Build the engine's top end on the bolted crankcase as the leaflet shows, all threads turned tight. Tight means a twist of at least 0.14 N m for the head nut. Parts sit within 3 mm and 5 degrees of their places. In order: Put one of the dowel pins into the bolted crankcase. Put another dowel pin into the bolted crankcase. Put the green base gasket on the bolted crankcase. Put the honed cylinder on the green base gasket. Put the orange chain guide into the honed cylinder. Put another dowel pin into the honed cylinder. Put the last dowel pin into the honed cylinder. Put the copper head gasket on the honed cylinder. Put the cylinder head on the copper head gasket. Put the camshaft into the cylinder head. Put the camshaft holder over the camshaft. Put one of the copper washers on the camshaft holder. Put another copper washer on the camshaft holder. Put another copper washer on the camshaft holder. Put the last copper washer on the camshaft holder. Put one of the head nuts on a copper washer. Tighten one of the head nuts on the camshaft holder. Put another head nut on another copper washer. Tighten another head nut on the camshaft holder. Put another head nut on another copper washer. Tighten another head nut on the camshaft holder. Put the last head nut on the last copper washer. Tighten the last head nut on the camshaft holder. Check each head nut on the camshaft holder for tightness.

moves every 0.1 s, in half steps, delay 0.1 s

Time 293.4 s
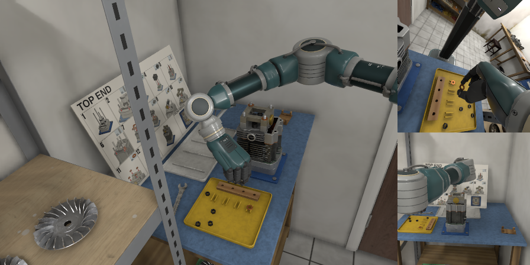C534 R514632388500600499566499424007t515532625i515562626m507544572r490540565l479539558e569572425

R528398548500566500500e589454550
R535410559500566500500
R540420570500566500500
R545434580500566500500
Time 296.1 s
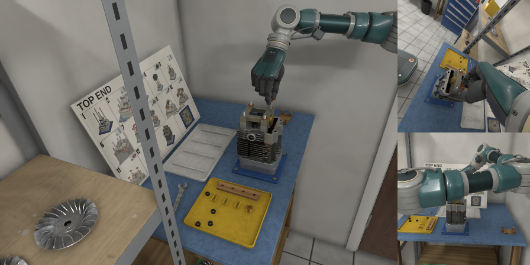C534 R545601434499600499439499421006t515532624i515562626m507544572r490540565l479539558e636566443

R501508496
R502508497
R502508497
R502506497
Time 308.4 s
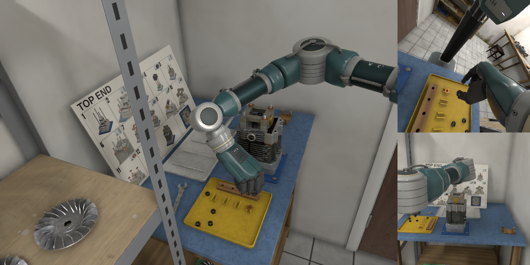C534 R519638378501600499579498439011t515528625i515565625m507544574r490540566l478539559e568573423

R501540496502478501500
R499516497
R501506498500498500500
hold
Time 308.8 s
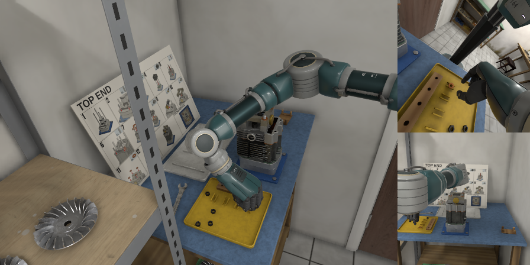C534 R518648376501600499589499454011t515528625i515565625m507544574r490540566l478539559e563578419

hold
hold
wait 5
R508510510
R513522523
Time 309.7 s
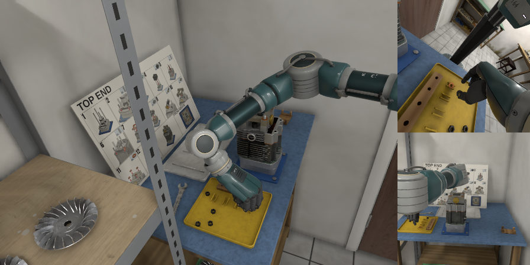C534 R518648376501600499589498454011t515528625i515565625m507544574r490540566l478539559e563578419

R515522524
R512516515
R507510504
R503508499
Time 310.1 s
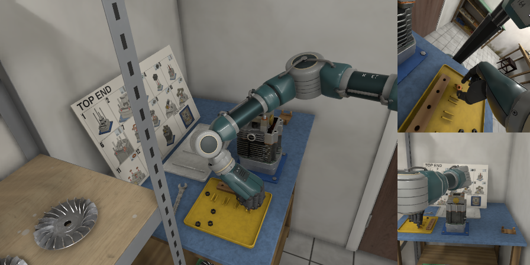C534 R521652381501600499589498454011t515528625i515565625m507544574r490540566l478539559e566581421

R499512497
R499516497
R501510498e499500497
hold
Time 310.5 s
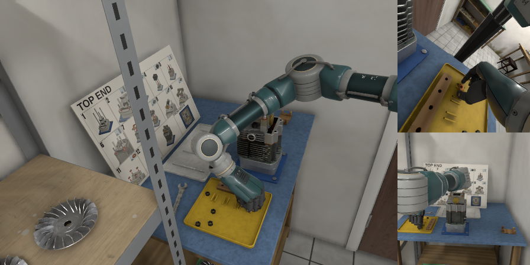C534 R521655381501600499589498454011t515528625i515565625m507544574r490540566l478539559e565582421

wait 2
R501500498
R502498497500500500500
hold
Rt500501500
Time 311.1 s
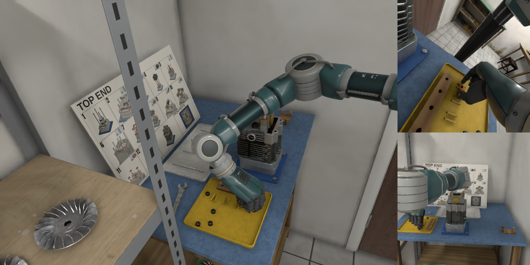C534 R521655381501600499589499454011t515528625i515565625m507544574r490540566l478539559e565581421

R499498497
hold
Rt500503500i500499501
Rt500505500i500497501
Rt500505500i500496500
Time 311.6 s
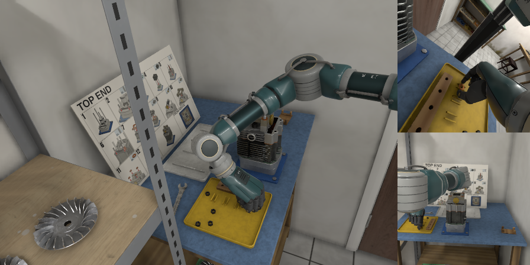C534 R521655381501600499589499454009t515531625i515565626m507544574r490540566l478539559e565581421

Rt500505500i501493500
Rt500501499i500496499
Rm500499499
Ri500498499r500501499l501500499
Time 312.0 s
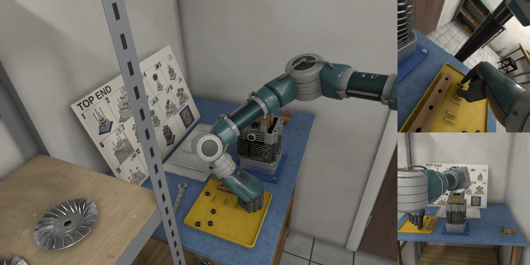C534 R521655381501600499589499454006t515533625i515562626m507544574r490540566l478539559e565581421

hold
Rm500500499
hold
hold
R501494498
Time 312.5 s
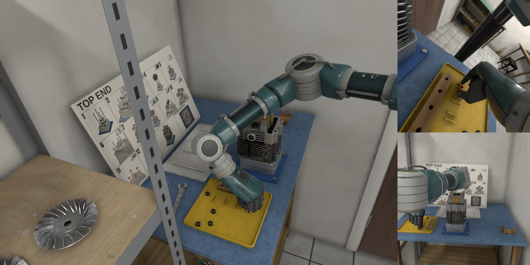C534 R521655381501600499589499454006t515532624i515562626m507544573r490541565l479539558e565581421

R501490498
R501480498
R501470498500502500500
R501456503500516500500
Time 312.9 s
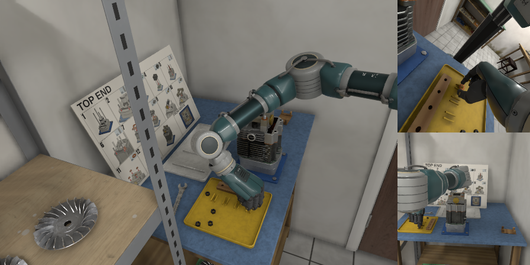C534 R521652381501600499589499454006t515532624i515562626m507544573r490541565l479539558e566580421

R501444513502532501500e525470524
R501424532502552501500
R501406549500568500500
R501400560500576500500e576460548
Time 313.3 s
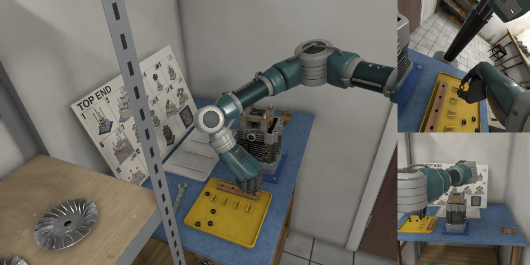C534 R521638386500600500572500430006t515532624i515562626m507544573r490541565l479539558e572574427

R499402567500578500500e576454541
R498406571500576500500
R499410574500576500500
R500412577500576500500
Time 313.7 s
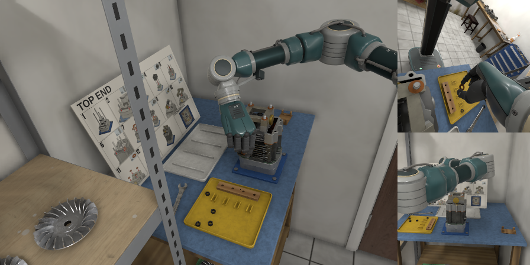C534 R521618401500600499523499403006t515532624i515562626m507544573r490541565l479539558e589565436

R500414579501576498500e570470518
R501420585503576499500e566470513
R500432587502574501500e558478510
R501466575500562500500e548492508
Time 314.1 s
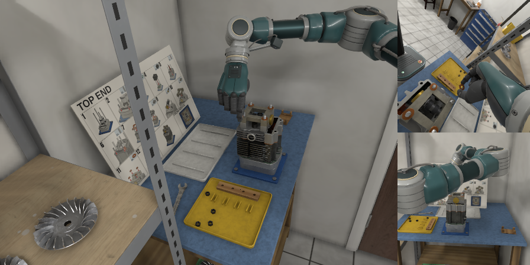C534 R520600420500600499467499406006t515532624i515562626m507544573r490541565l479539558e604559440

R499496555500548500500
R498510528503528499500
R500508507503512499500
R501504496502504501500
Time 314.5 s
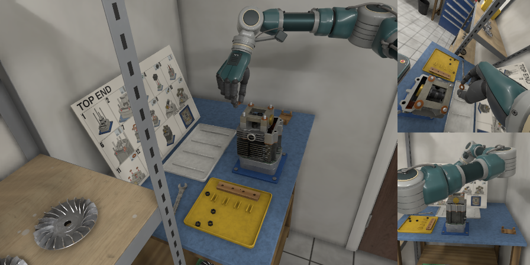C534 R520599430500600499440499420006t515532624i515562626m507544573r490541565l479539558e612558442

R502502497
hold
hold
hold
hold
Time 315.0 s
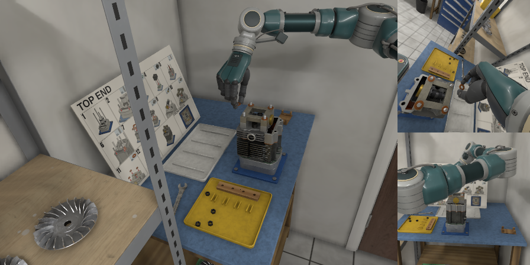C534 R520599430499600499439499421006t515532624i515562626m507544573r490541565l479539558e613559442

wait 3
R512504486
R522510478
R522510481
R514506486
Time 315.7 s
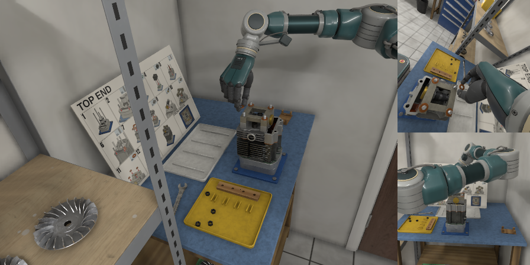C534 R523601428499600499439499421006t515532624i515562626m507544573r490541565l479539558e615559442

R507506490
R502508494
R501508498
R501508498
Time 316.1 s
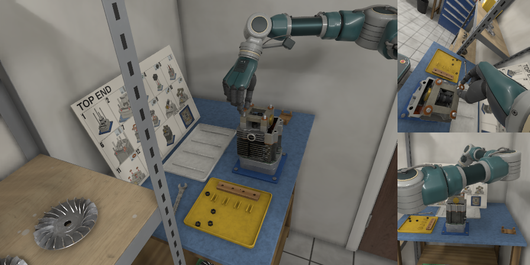C534 R524602427499600499439499421006t515532624i515562626m507544573r490541565l479539558e617560443

R501508498
R502506497
hold
hold
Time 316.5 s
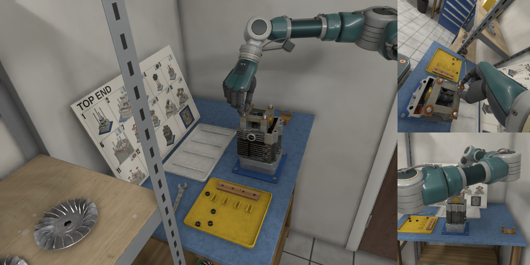C534 R524604427499600499439499421006t515532624i515562626m507544573r490541565l479539558e617561443

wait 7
R502500497
R503500499
hold
R498500499
hold
hold
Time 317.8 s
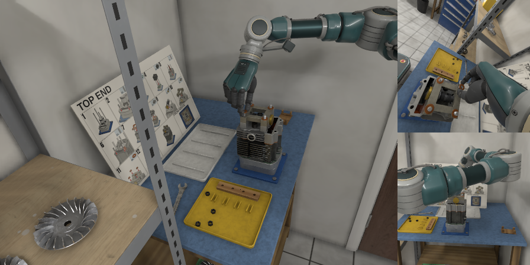C534 R524604427499600499439499421006t515532624i515562626m507544573r490541565l479539558e617561443

R501500496
hold
R502500494
hold
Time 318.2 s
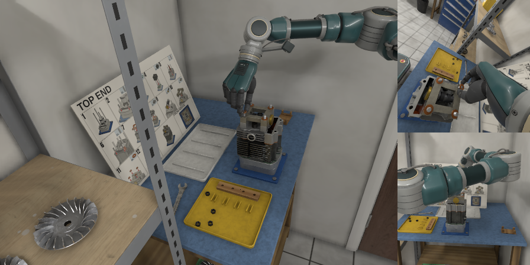C534 R524605427499600499439499421006t515532624i515562626m507544573r490541565l479539558e617561443

R502498497
hold
R501500498
hold
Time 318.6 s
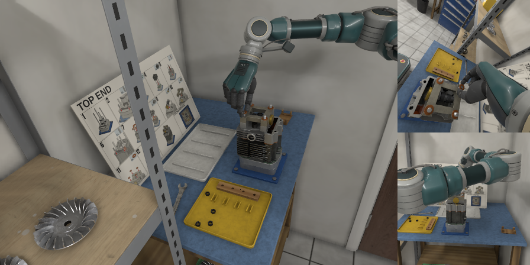C534 R524605427499600499439499421006t515532624i515562626m507544573r490541565l479539558e617561443

hold
hold
hold
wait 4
R502500497
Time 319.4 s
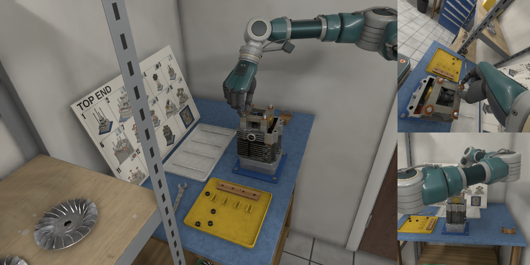C534 R524605427499600499439499421006t515532624i515562626m507544573r490541565l479539558e617561443

R502502497
hold
hold
hold
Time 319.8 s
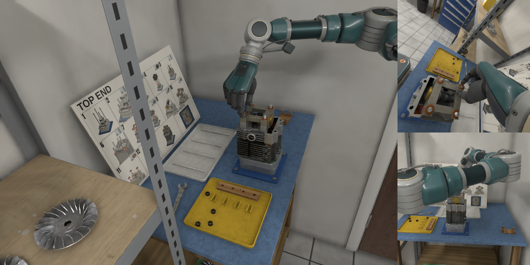C534 R524605427499600499439499421006t515532624i515562626m507544573r490541565l479539558e617562443

Rt500501500i500499500
Rt500501500i500500501
Rt500499500i500501500
Rt500498500i500502500
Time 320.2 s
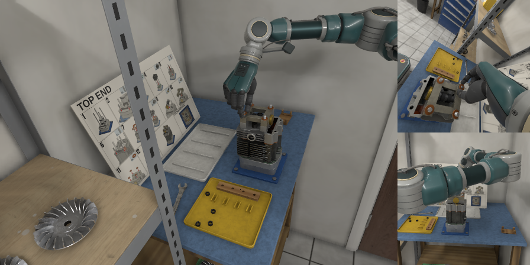C534 R524605427499600499439499421007t515531624i515562626m507544573r490541565l479539558e617562443

Rt500497500i500502499
Rt500497500i499503500
Rt500499500m500500501r500500501l500500501
Ri500502500
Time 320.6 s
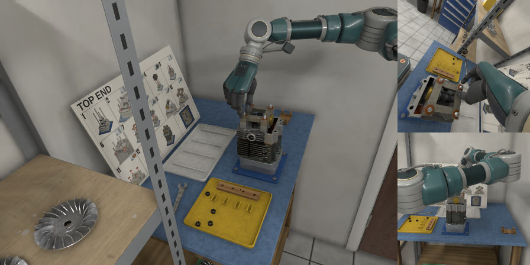C534 R524605427499600499439499421011t515528624i515565626m507544573r490541565l479539558e617562443

R499492497i500501499
R499482497i500500499
R501476498m499500501
R502478497e499488497
